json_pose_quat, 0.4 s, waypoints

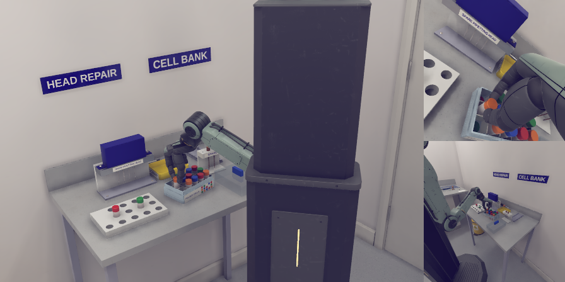R 238 445 82, 0 1 -100, 67 74 0, 8, tips 19 36 148, 21 74 149, 8 54 76, -13 51 68. Base. Camera -1081 -27 821, 89 23 -40, 23 -97 -4
{"arm": {"position": [0.238, 0.445, 0.082], "rotation": [0.003, -0.359, -0.933, -0.003], "gripper": 0.008, "thumb": [0.019, 0.036, 0.148], "index": [0.021, 0.074, 0.149], "middle": [0.008, 0.054, 0.076], "ring": [-0.013, 0.051, 0.068]}, "base": [0.000, 0.000, 0.000]}

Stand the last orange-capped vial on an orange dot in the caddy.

{"arm": {"position": [0.238, 0.446, 0.069], "rotation": [0.000, -0.362, -0.932, 0.000], "gripper": 0.000, "thumb": [0.020, 0.045, 0.146], "index": [0.022, 0.066, 0.147], "ring": [-0.013, 0.050, 0.069]}}
